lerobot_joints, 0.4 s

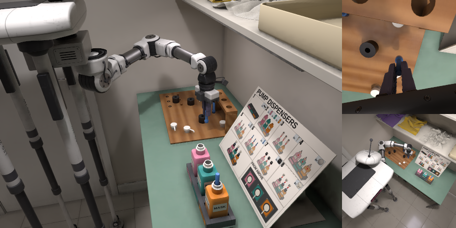R joints -49 96 91 113 85 86 -86, 693 -60 106, 0 0 -100, 37 -93 0, 11. Torso joints 678. Base. Camera 406 -1012 703, 11 85 -52, 98 -17 -6
{"j1.pos": -48.9, "j2.pos": 96.5, "j3.pos": 91.2, "j4.pos": 112.8, "j5.pos": 84.7, "j6.pos": 86.3, "j7.pos": -85.7, "grip.pos": 10, "t1.pos": 677.9, "forward.pos": 0.0, "left.pos": 0.0, "turn_left.pos": 0.0}

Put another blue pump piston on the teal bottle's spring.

{"j1.pos": -37.5, "j2.pos": 99.8, "j3.pos": 86.8, "j4.pos": 112.6, "j5.pos": 79.7, "j6.pos": 89.1, "j7.pos": -97.2, "grip.pos": 7, "t1.pos": 680.7, "forward.pos": -0.1, "left.pos": -0.1, "turn_left.pos": 0.0}
